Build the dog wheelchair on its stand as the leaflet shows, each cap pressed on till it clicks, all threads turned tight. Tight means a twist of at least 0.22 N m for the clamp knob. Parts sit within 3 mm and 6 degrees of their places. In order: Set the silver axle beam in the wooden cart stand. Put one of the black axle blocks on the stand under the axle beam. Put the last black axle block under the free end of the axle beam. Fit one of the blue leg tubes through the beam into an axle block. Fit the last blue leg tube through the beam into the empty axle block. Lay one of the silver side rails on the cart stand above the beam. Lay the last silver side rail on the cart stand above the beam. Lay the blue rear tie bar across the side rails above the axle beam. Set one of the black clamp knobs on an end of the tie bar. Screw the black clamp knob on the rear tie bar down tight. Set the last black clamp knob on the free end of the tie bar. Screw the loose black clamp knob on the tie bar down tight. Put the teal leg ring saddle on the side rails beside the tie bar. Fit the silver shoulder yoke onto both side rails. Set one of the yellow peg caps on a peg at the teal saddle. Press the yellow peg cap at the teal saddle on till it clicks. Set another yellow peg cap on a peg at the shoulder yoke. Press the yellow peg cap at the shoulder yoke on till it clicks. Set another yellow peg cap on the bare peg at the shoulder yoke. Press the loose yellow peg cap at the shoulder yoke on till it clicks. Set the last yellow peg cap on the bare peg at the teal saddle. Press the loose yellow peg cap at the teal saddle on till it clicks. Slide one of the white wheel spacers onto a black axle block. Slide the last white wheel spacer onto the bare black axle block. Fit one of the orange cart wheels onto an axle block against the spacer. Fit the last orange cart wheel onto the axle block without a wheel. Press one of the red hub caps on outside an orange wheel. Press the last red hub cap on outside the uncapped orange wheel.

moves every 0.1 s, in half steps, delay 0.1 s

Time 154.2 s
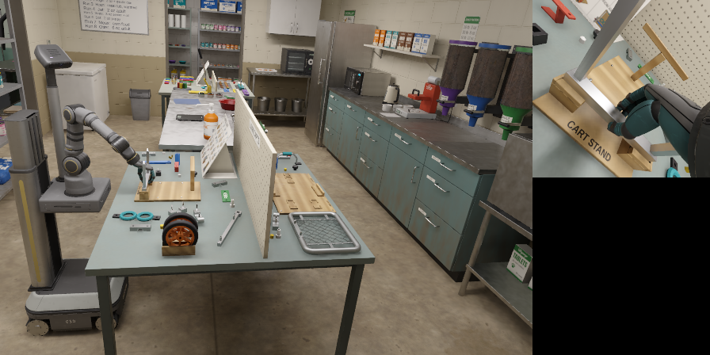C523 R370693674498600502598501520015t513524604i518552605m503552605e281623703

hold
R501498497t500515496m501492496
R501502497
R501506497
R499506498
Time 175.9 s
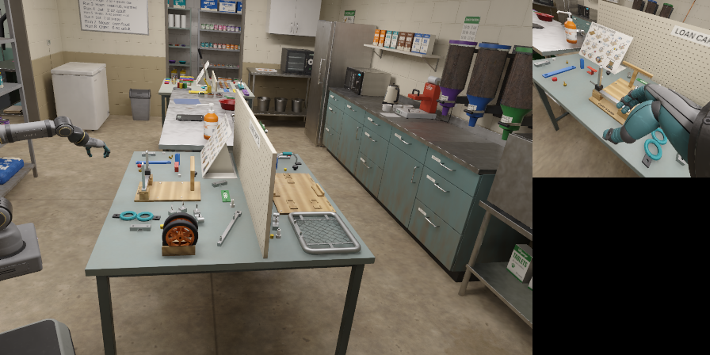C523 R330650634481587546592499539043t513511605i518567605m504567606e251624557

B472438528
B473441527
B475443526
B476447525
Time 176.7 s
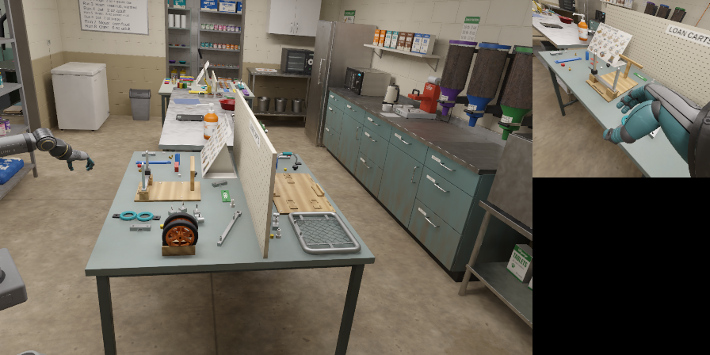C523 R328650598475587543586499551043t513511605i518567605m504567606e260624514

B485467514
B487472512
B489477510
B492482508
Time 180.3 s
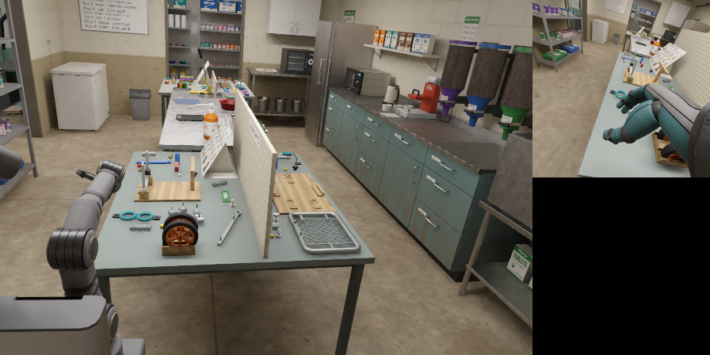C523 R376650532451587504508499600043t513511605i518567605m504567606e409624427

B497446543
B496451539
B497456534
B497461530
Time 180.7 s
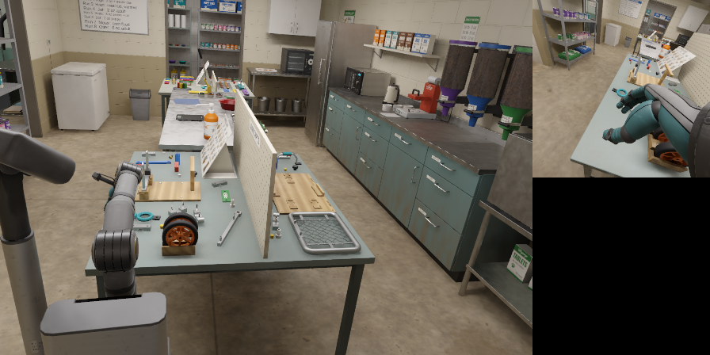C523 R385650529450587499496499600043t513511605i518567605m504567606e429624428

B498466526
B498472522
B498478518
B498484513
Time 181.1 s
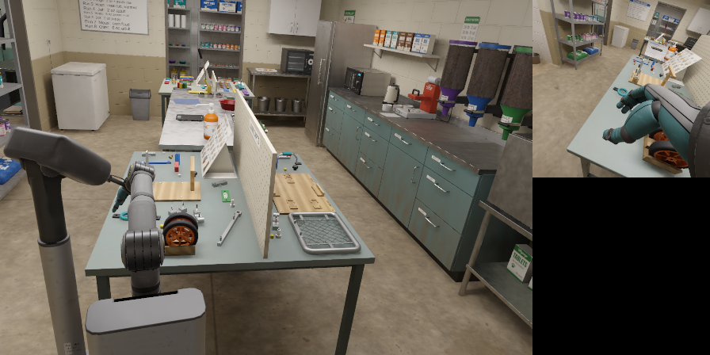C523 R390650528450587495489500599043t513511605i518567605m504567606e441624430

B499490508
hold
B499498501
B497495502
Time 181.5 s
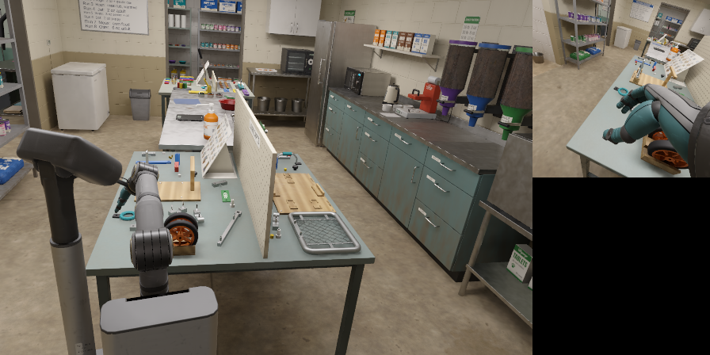C523 R391650527451587494488500599043t513511605i518567605m504567606e444624431

B495491504
B494487506
B492484508
B490480509
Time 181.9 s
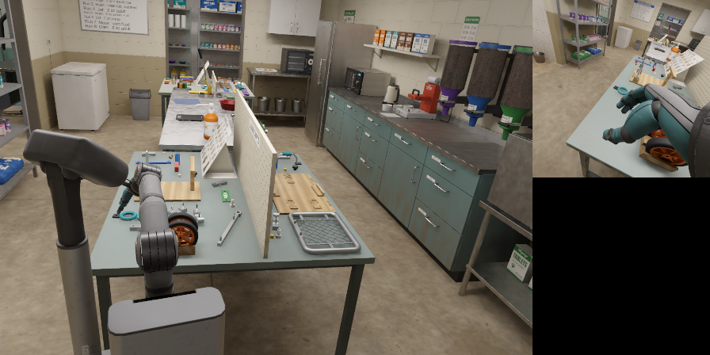C523 R394650526451587494487500599043t513511605i518567605m504567606e447624430

B488477511
B486473513
B485470514
R503500501 B483466515
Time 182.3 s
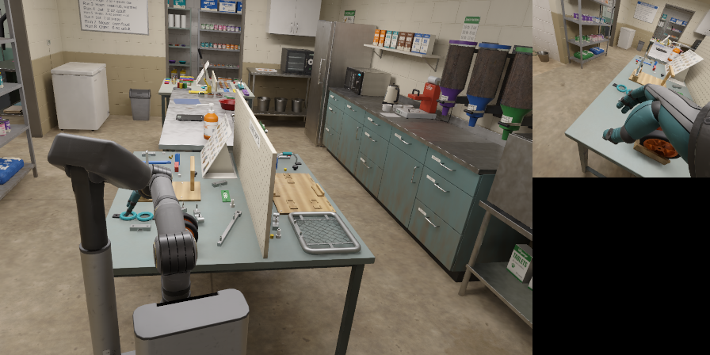C523 R403650522451587492483500599043t513511605i518567605m504567606e461624428

B482463517
B480460519
B478457520
B477454522
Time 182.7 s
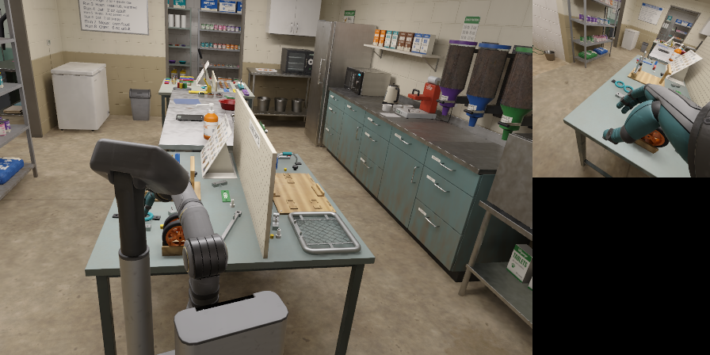C523 R416650517452587489478500597043t513511605i518567605m504567606e479624427

B476451523
B475448524
B473446525
B472444527
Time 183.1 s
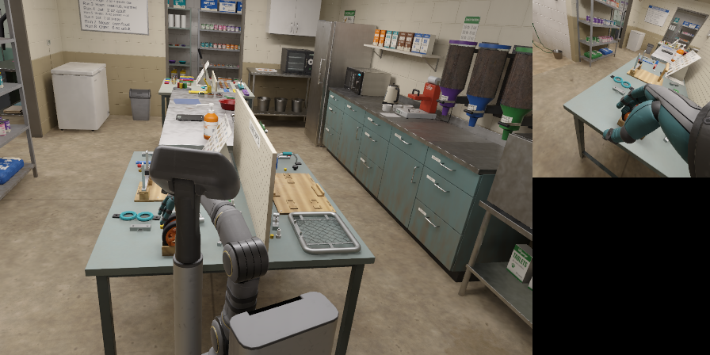C523 R434650512452587486471500596043t513511605i518567605m504567606e503624426

B471441528
B470439528
B469437529
B469436530
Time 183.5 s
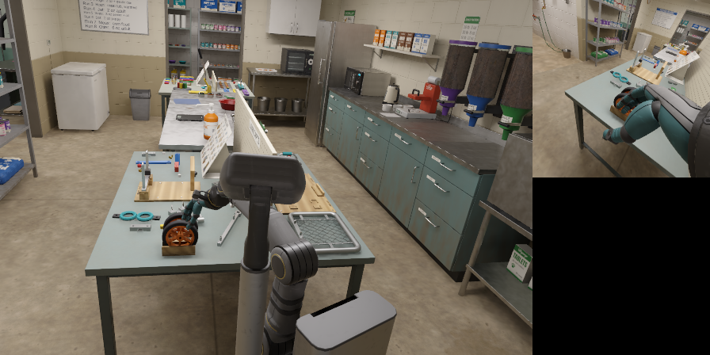C523 R455650507454587482463500593043t513511605i518567605m504567606e531624427

B468434531
B467433531
B467431532
B467430532
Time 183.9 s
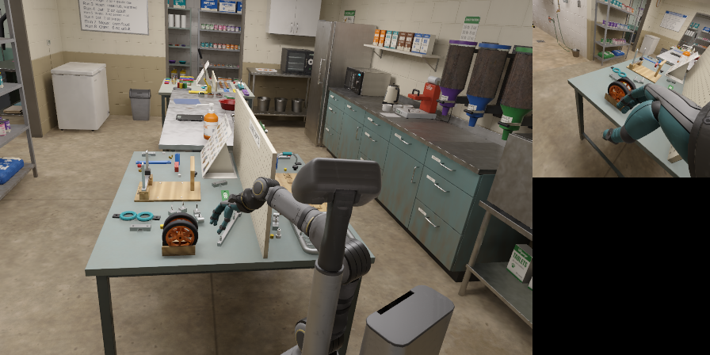C523 R479650504456587478455499589043t513511605i518567605m504567606e561624432

B466430533
B465429533
B465429533
B466429533
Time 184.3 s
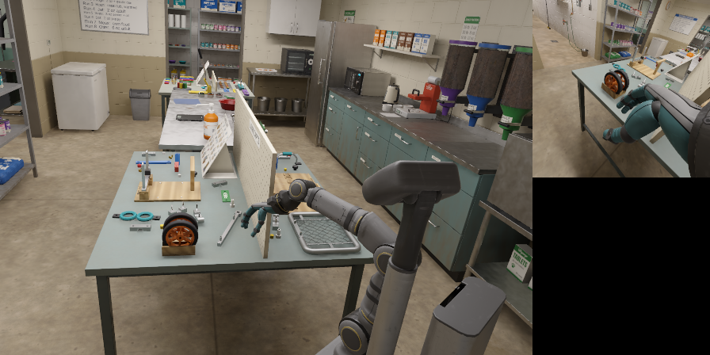C523 R501650503458587474447499585043t513511605i518567605m504567606e585624437

B466429533
B466429533
B466429533
B466430533
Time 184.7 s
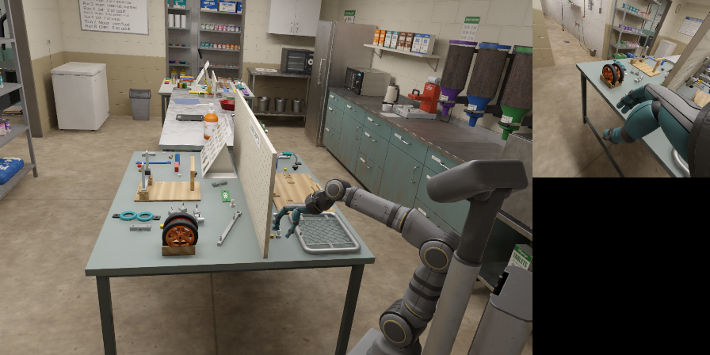C523 R529650505461587470438499579043t513511605i518567605m504567606e624624450

B466431532
B467432531
B466433529
B467434530
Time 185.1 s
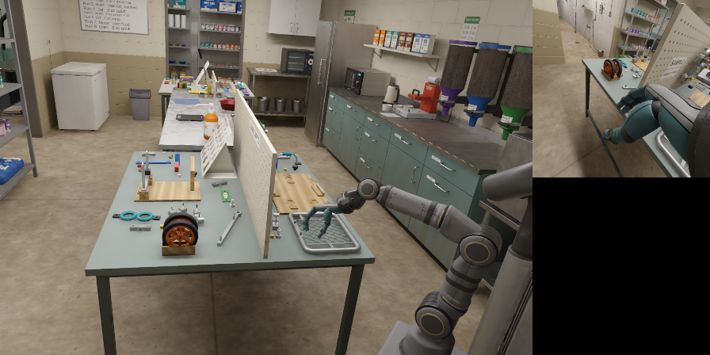C523 R550650508463587467432499574043t513511605i518567605m504567606e645624460

B469436531
B470438530
B471440528
B472442527
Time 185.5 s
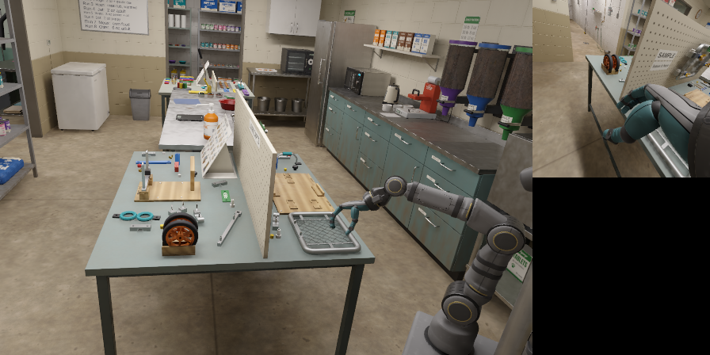C523 R572650514466587464426499567043t513511605i518567605m504567606e672624473

B473445526
B474447525
B476449524
B477452522
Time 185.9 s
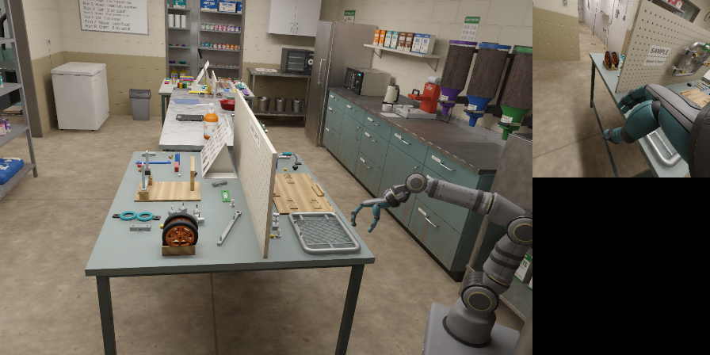C523 R594649521469586461421499561043t513511605i518567605m504567606e698624491

B475454521
B478458519
B481462518
B483465517
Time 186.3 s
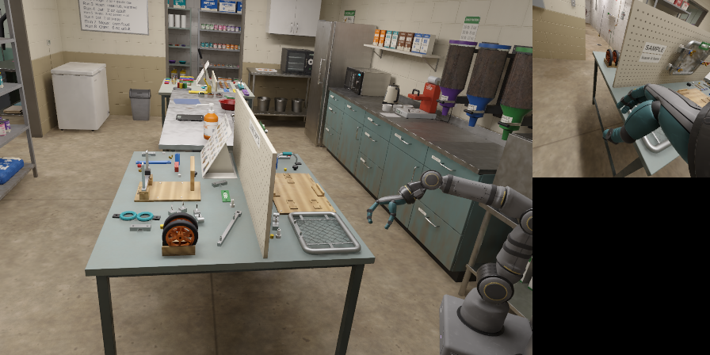C523 R606649526471587459418499557043t513511605i518567605m504567606e709623501

B484468516
B486471514
B488474512
B489478510
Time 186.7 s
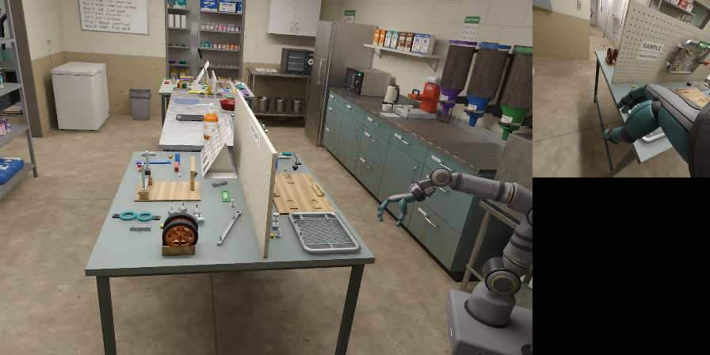C523 R617649531473587458415499553043t513511605i518567605m504567606e723623512

B491482508
B493486507
B494489505
B496493503
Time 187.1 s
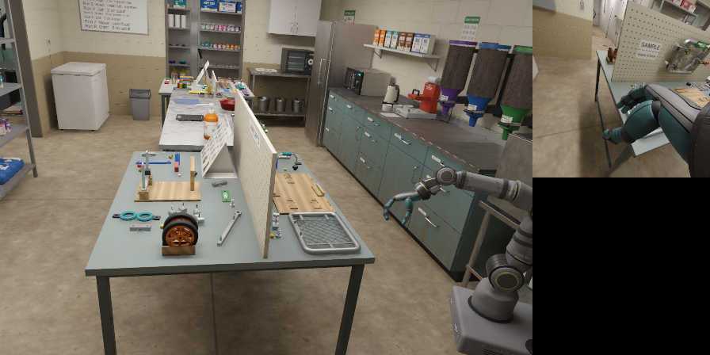C523 R622650534474587457414500551043t513511605i518567605m504567606e728623517

B498496502
hold
hold
hold
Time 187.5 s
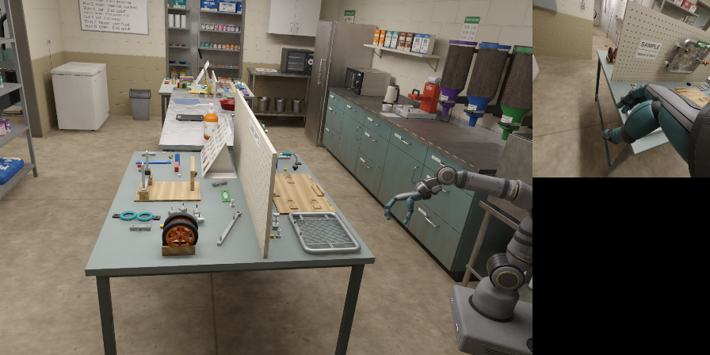C523 R622649534474587457414500551043t513511605i518567605m504567606e729623518

hold
B501499500
B503495500
B505490500
B508486500
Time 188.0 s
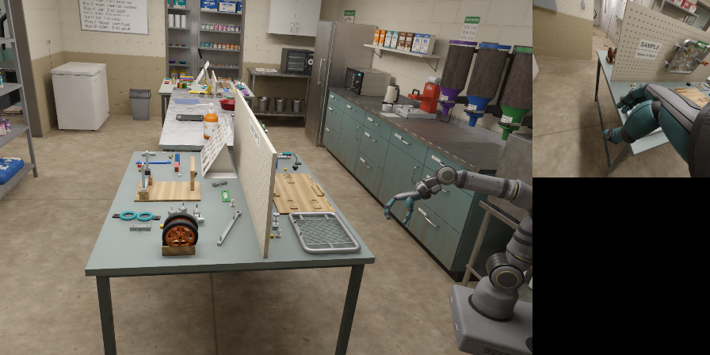C523 R622649536474587457414499551043t513511605i518567605m504567606e729623520

B511482501
B514477501
B517472501
B519468501
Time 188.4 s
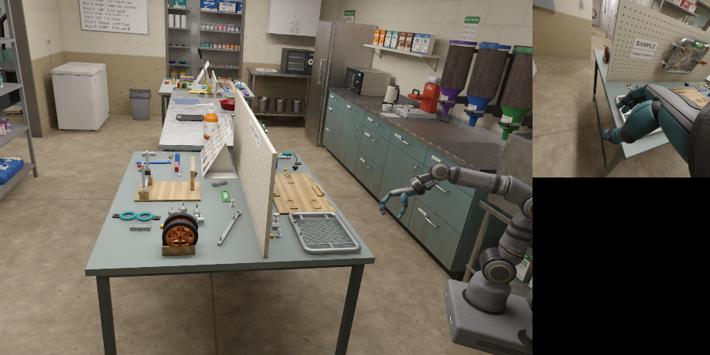C523 R620649547474587457414499551043t513511605i518567605m504567606e727623530

B521465501
B523461501
B526457501
B528453500
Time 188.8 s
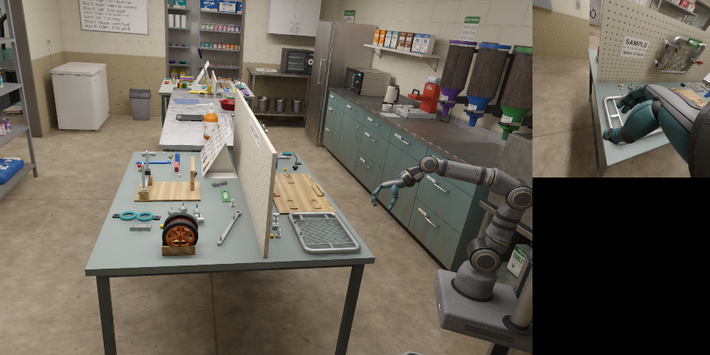C523 R617649565474587457414499550043t513511605i518567605m504567606e723623549

B530450501
B532448502
B533445502
B534442501
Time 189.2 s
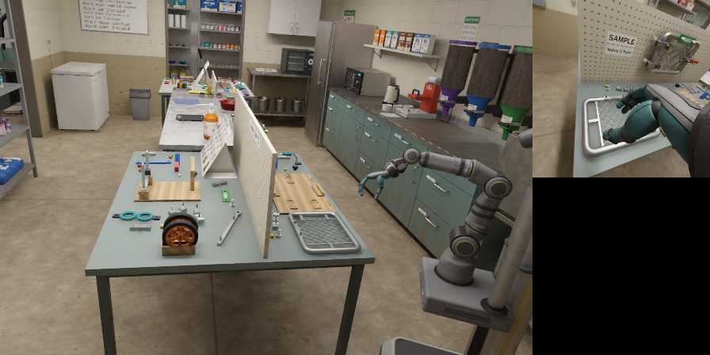C523 R611650585475587457413500550043t513511605i518567605m504567606e720624566

B535440501
B537438501
B538437502
B539435502
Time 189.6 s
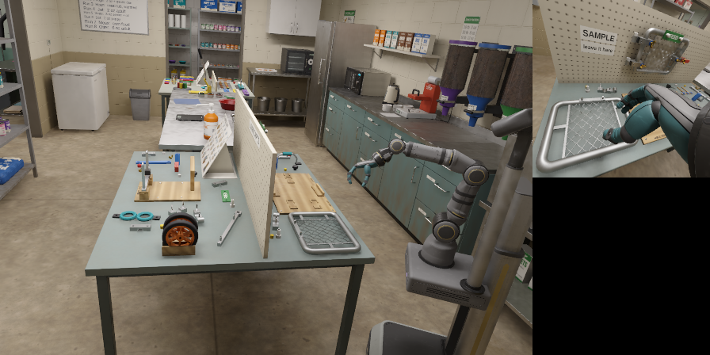C523 R605650614475587457413499550043t513511605i518567605m504567606e715624594

B539434502
B539434501
B540434501
B540433501
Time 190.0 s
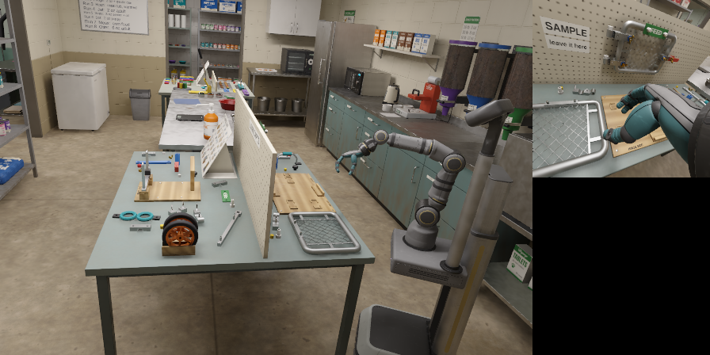C523 R597650648475587457413499549043t513511605i518567605m504567606e706624633

B540433502
B539434502
B539435502
B538436501
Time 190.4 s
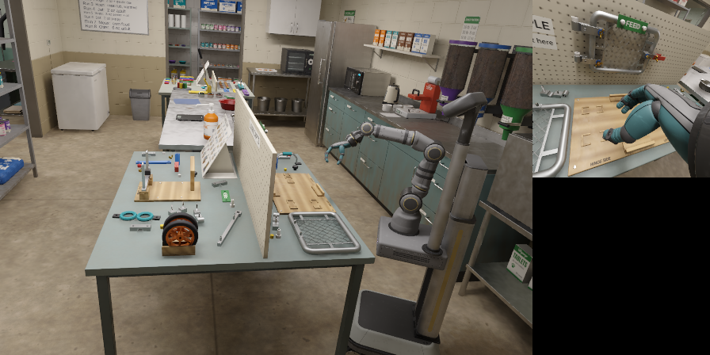C523 R590650675475587457413500549043t513511605i518567605m504567606e700624657

B537438501
B536440501
B535442502
B534444502
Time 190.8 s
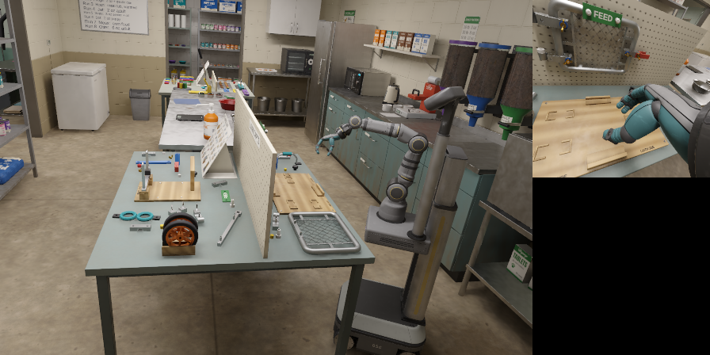C523 R582650708476587457413500549043t513511605i518567605m504567606e692624694

B532447501
B530450501
B528453501
B526456501
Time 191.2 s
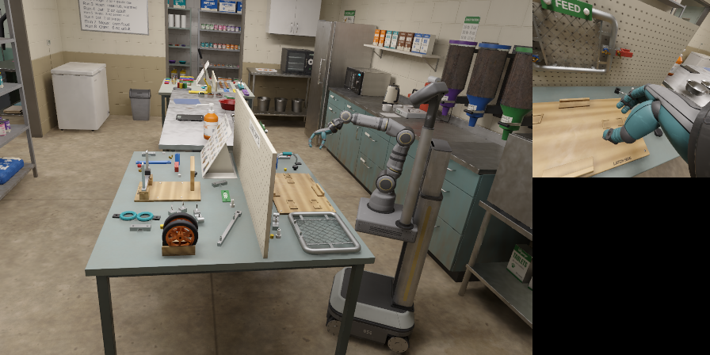C523 R576650731476587457412500548043t513511605i518567605m504567606e686624718

B524460501
B521464501
B519468501
B517472501
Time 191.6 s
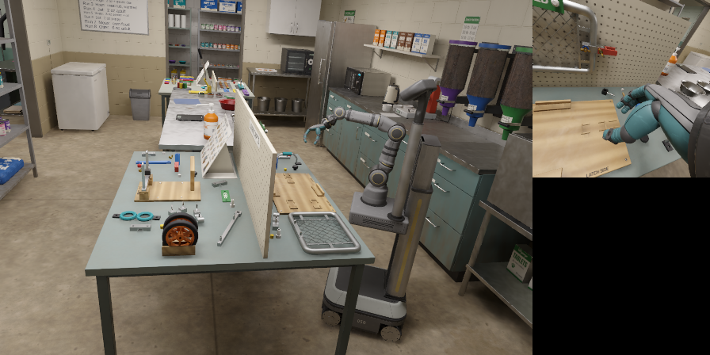C523 R573650747476587457412500548043t513511605i518567605m504567606e682624732

B515476501
B512481500
B509485500
B506490500
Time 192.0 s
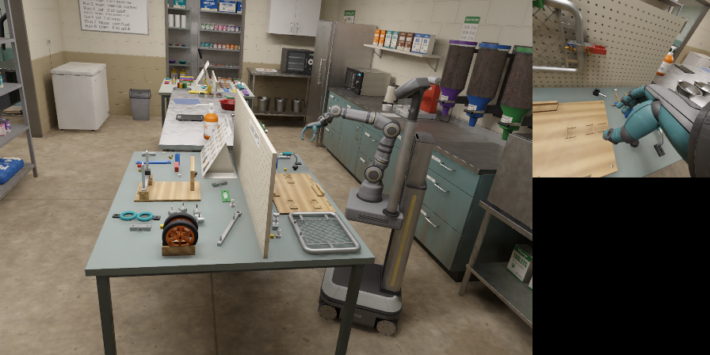C523 R570650758476587456412500548043t513511605i518567605m504567606e679624745

B503494500
hold
hold
hold
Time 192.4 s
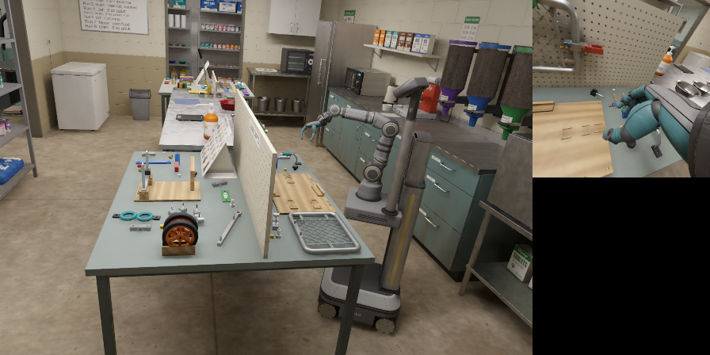C523 R569650760476587457412500548043t513511605i518567605m504567606e679624747

hold
hold
R480512500i500501500m500501500
R458528498
R426548494
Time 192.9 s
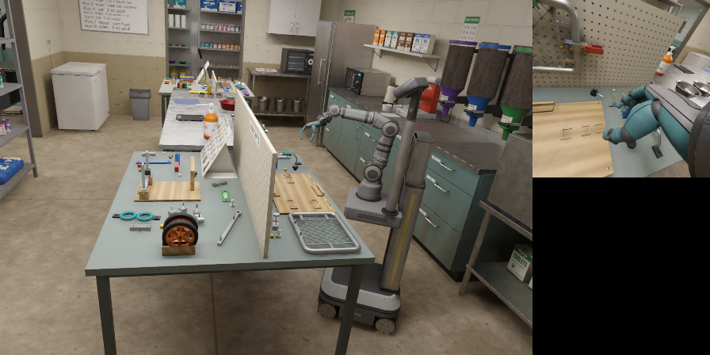C523 R567651760476587457412500548044t513511605i518567605m504567606e677623747

R404562492500498500500
R388574490
R381580491
R379582490
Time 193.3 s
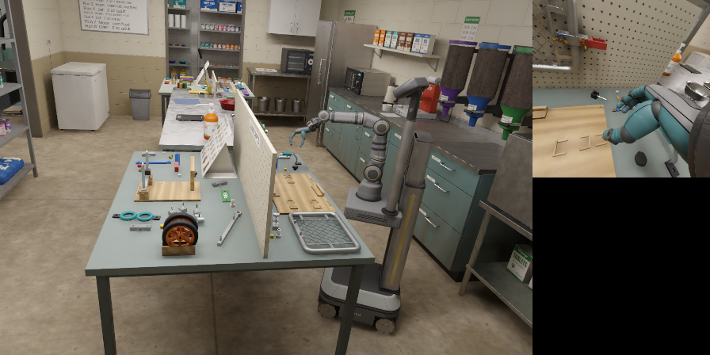C523 R550662758477587456412500547044t513511605i518568605m504568606e662623752

R376582489498498501500
R376582489
R376584489
R381590489
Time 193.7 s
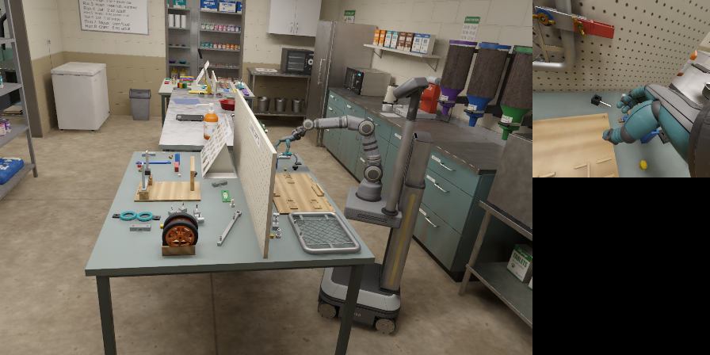C523 R530676756478587455411501546044t513511605i518568605m504568606e643628757

R385592489
R386578487
R388560486501500502500
R403538486
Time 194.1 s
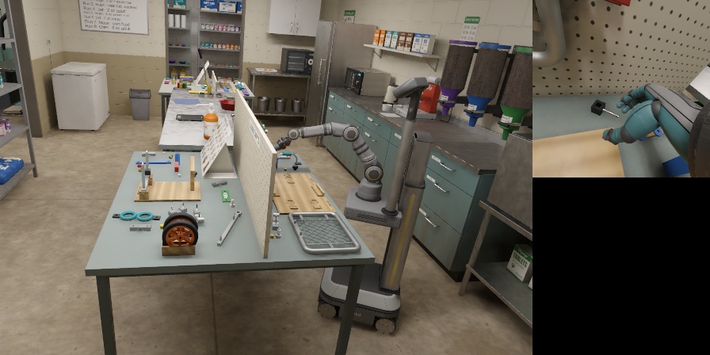C523 R514688754478587455411501546044t513511605i518568605m504568606e629637758

R424522488
R454510493
hold
hold
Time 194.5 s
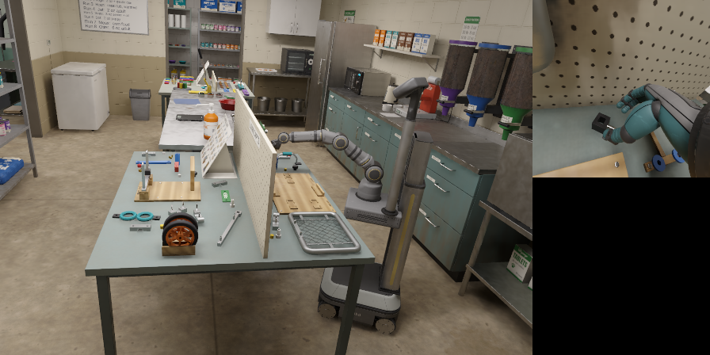C523 R502692752478587456411500546044t513511605i518568605m504568606e616650757

hold
R501498502
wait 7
R503498501
hold
hold
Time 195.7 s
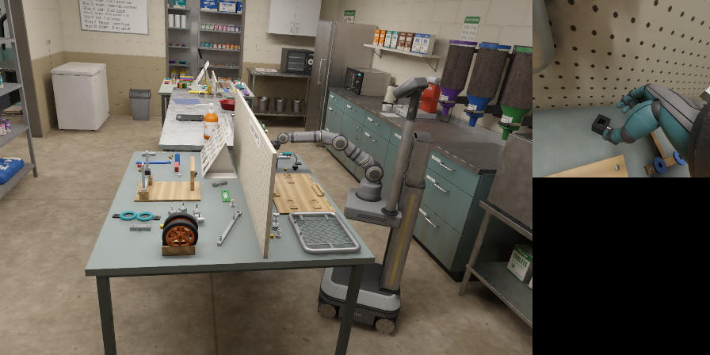C523 R502692752477587456411500546044t513511605i518568605m504568606e615651757

hold
R492518497500496500500
R485536491500494500500
R480548484500494500500
R482548482
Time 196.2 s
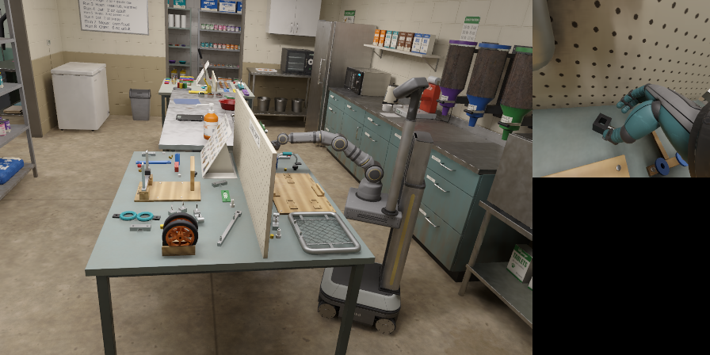C523 R500695751478587455410500544044t513511605i518568605m504568606e613654757

R487544479
R490540480
R495526487
R498514494
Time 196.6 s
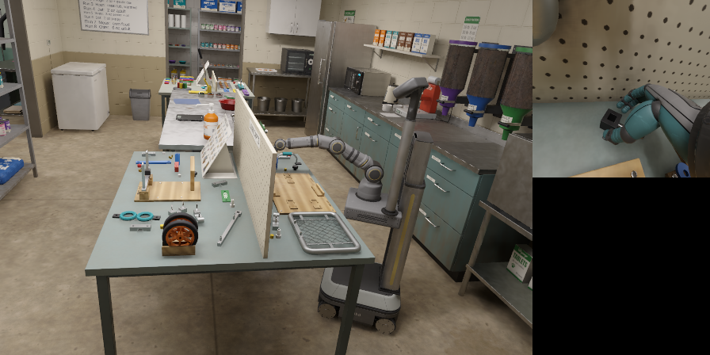C523 R498703748478587455410500543044t513511605i518568605m504568606e611657756

hold
R500500500
hold
hold
Rt500505500i500495500m500494500
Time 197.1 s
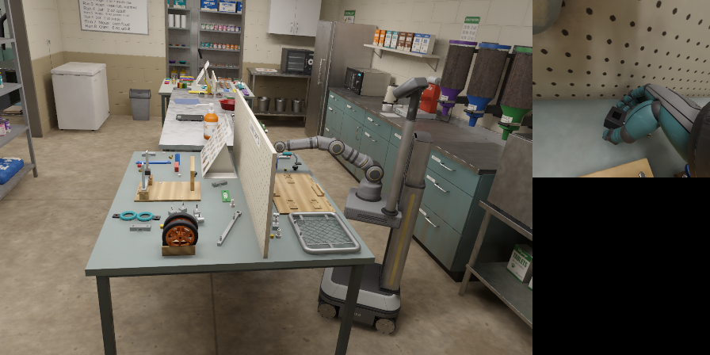C523 R498704747478587455410500543044t513511605i518568605m504568606e611657756

hold
Rt499505500i500495500m500494500
Rt499505500i500494500m500494500
Rt500505500i500494500m500494500
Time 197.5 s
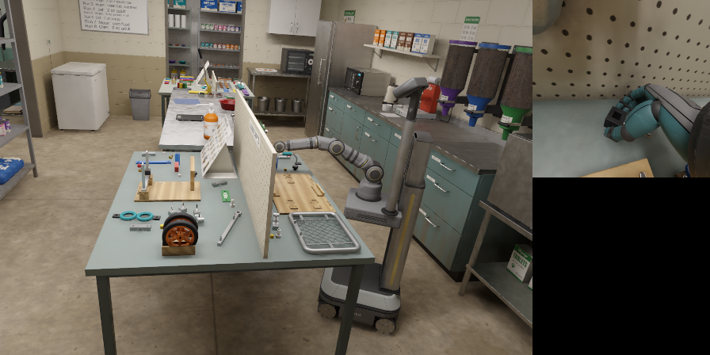C523 R498704747478587455410500543032t513516605i518561606m504560606e611657756

Rt500506500i500494500m500494500
Rt500506500i500494500m500494500
Rt500501499i500496500m500499499
Rt500507498i499497499m500497498
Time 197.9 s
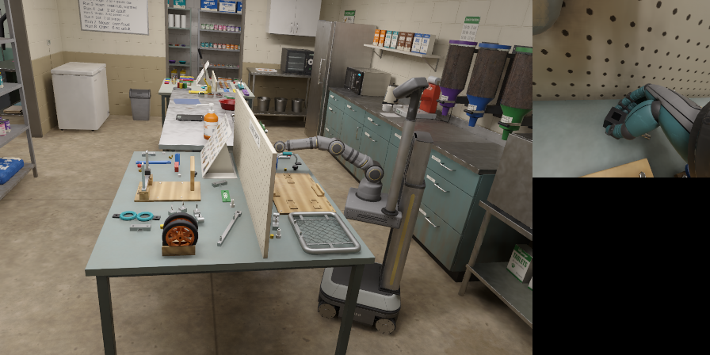C523 R498704747478587455410500543025t513519605i518556606m504556606e611657756

Rt501513497i499494498m500496498
Rt501517496i499492497m500495498
hold
Rm500494498
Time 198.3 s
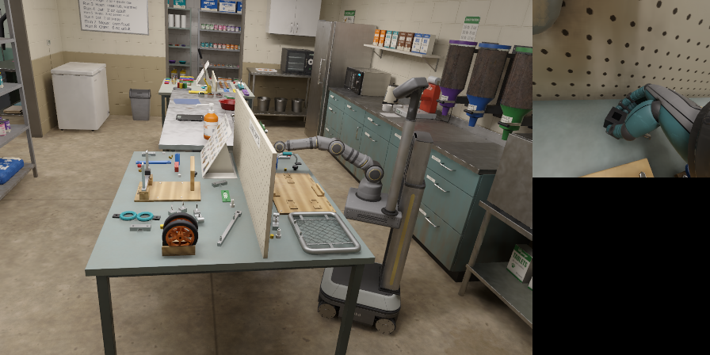C523 R498704747478587455410500543023t513520605i517556605m503556605e611657756

hold
Ri500491498
hold
hold
R503476501
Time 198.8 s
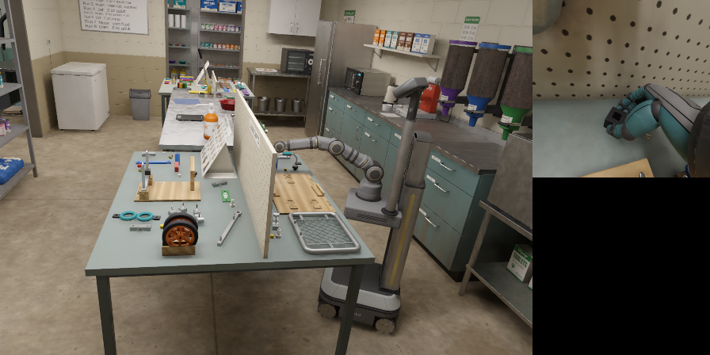C523 R498704747478587455410500543023t512520605i518556605m503556605e611657756

R508456503
R526440506
R554438510
R586440514
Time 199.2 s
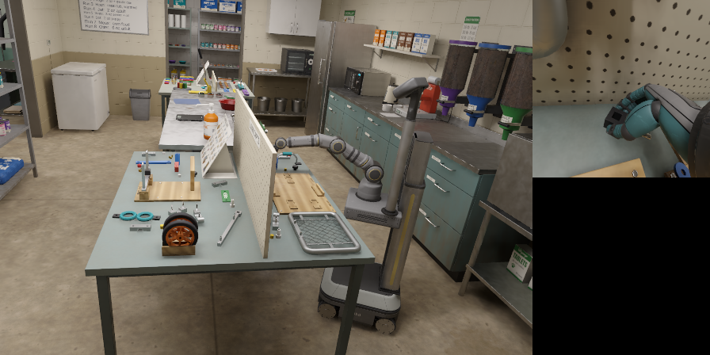C523 R501696748478587455410500543023t512520605i518556605m503556605e614652756

R610440519
R615432522
R612420525499502498500
R609414528499508498500
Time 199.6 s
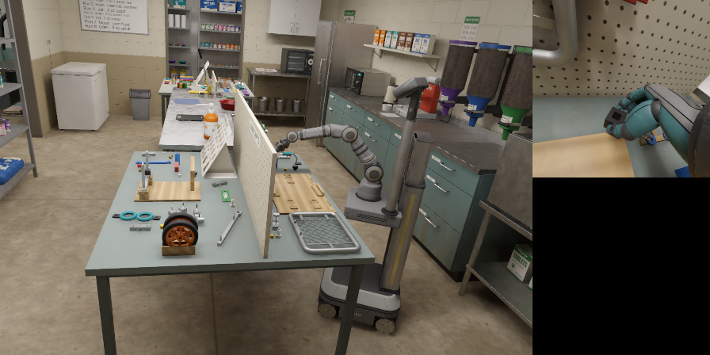C523 R516687750478586455410499544023t512520605i518556605m503556605e627638757

R611412534499514498500
R613416538499518498500
R615416541499520498500
R615418541499520498500
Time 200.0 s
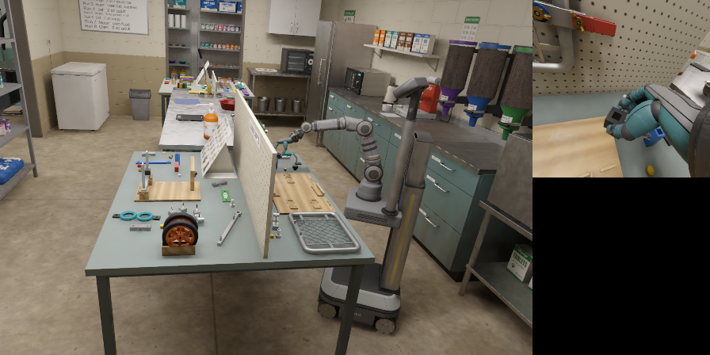C523 R537672757474586457414500552023t512520605i518556605m503556605e650626755

R615418541499520498500
R615418541499520498500
R612420540499518498500
R602426538501516497500
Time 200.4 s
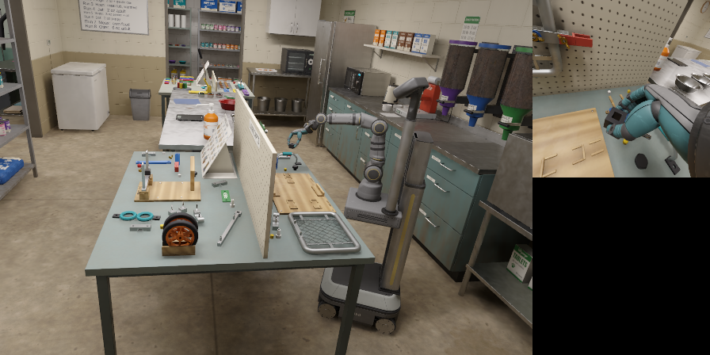C523 R555658763469586460421500561023t512520605i518556605m503556605e668623751

R590434534502514499500
R567450526500512500500
R546464518499508498500
R524480512499506498500
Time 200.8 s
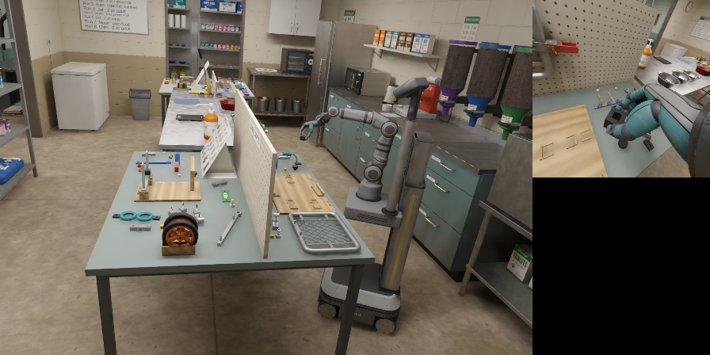C523 R567650767466586462425499566023t512520605i518556605m503556605e677623748

hold
hold
hold
hold
hold
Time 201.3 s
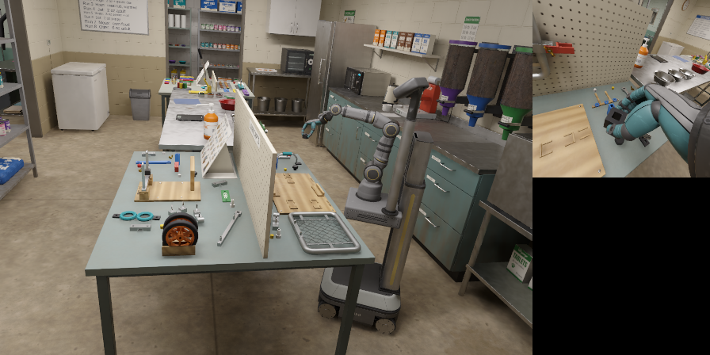C523 R569648768466587463426500567023t512520605i518556605m503556605e680624747

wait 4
B497502497
R498500501 B493504494
R500500500 B490506491
B487508489
